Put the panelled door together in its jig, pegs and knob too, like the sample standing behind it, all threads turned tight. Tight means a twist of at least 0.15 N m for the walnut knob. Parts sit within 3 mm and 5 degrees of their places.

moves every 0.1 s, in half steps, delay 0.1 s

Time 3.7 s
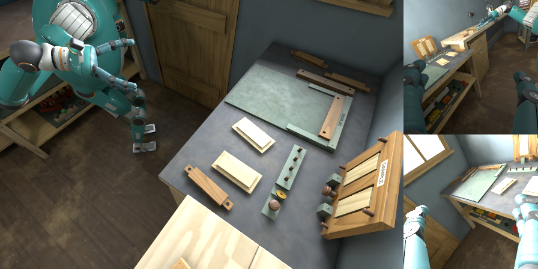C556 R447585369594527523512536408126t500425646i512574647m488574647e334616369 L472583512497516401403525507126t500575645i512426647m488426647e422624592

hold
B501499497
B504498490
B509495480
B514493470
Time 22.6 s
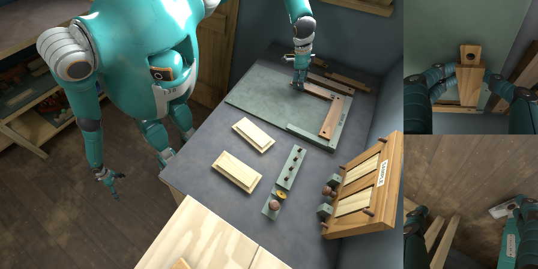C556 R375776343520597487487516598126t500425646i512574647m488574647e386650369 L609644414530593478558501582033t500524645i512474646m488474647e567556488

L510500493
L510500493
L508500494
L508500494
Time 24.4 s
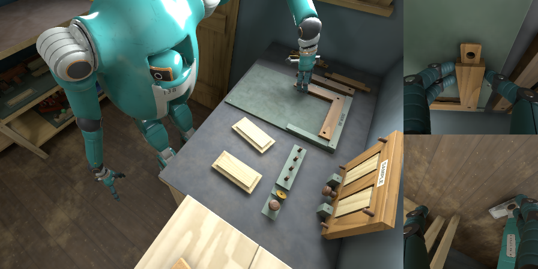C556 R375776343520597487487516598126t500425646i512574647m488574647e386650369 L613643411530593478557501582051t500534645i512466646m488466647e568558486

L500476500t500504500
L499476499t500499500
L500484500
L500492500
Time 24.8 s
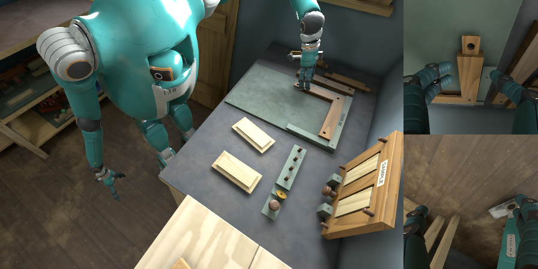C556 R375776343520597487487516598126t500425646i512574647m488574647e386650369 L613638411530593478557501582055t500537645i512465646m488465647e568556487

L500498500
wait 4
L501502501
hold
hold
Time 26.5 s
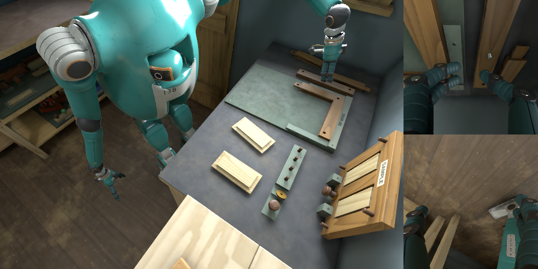C556 R375776343520597487487516598126t500425646i512574647m488574647e386650368 L637634415534592482558495582025t500520644i512478646m488479646e572559481

L598494518505498491500t500495499i500504500m500504499
L594496517505498491500t500504502i500498501m500497501
L577508514505500494500
L556520511505500494500
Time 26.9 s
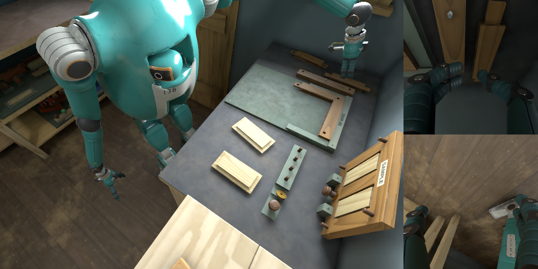C556 R375776343520597487487516598126t500425646i512574647m488574647e386650368 L658633419539591486556489582020t500518644i512481646m488481646e577566471

L530530506
L511534502
L501522501
hold
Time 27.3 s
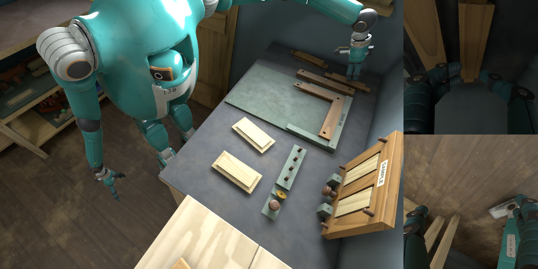C556 R375776343520597487487516598126t500425646i512574647m488574647e386650368 L666639421541590488556486582025t500522646i512479646m488479647e579571465

hold
L499506501499498499500
L497512503e497494506
L497510503499500499500
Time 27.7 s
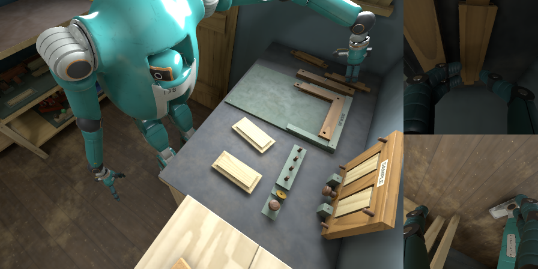C556 R375776343520597487487516598126t500425646i512574647m488574647e386650368 L666640421542590488555486582025t500522646i512479646m488479647e579572465

hold
hold
hold
hold
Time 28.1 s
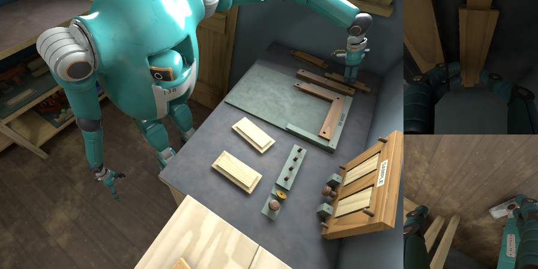C556 R375776343520597487487516598126t500425646i512574647m488574647e386650369 L665641421542590487555486582025t500522646i512479646m488479647e579571466

hold
L500502500
hold
L501502501
L504502507
L509504514
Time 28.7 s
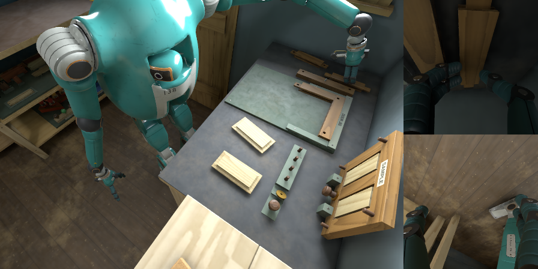C556 R375776343520597487487516598126t500425646i512574647m488574647e386650369 L666642421542590487555486582025t500522646i512479646m488479647e579571466

L512504517
L512504517
hold
L503504506i500501501
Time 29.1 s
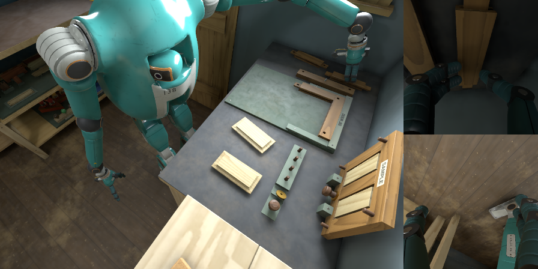C556 R375776343520597487487516598126t500425646i512574647m488574647e386650369 L668642425542590487555486582026t500522646i512478646m488479647e579572466

hold
hold
L501484501t500505500i500498500m500496500
L499468504501500501500t500513500i500487500m500487500
L489466512496502507500t500517500i500482500m500483500
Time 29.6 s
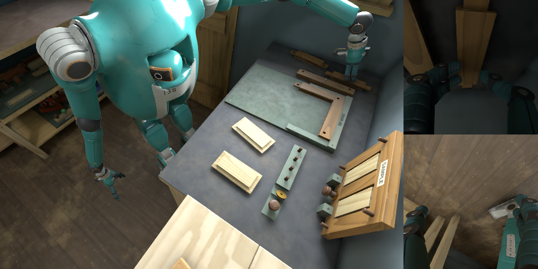C556 R375776343520597487487516598126t500425646i512574647m488574647e386650369 L668640425542590487555486582030t500524646i512477647m488477647e579571466

L474480525492504517500i500486500
L462500535491504519500
L459516538493502516500t500503500
L464522532
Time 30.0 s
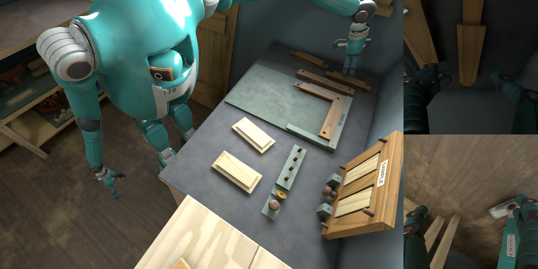C556 R375776343520597487487516598126t500425646i512574647m488574647e386650369 L662637431532593482558496581060t500539646i512462647m488462647e576569473

L473516524
L485508513499500501500
hold
hold
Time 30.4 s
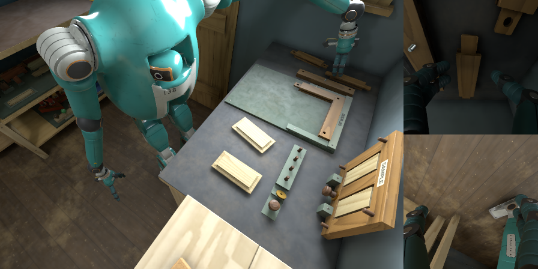C556 R375776343520597487487516598126t500425646i512574647m488574647e386650369 L657640435529594481558499581061t500540646i512461647m488462647e574567477

hold
hold
hold
L500510497500502500500t500495500i500505500m500505500
L500520494500504500500
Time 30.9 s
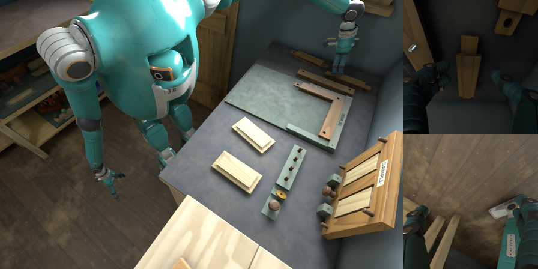C556 R375776343520597487487516598126t500425646i512574647m488574647e386650369 L657640435529594481558499581061t500540646i512461647m488462647e574568477

L500524494t500495500i500505500m500505500
L500522497t500495500i500505500m500505500
L499520499t500495500i500505500m500505500
L499516499t500495500i500506500m500505500
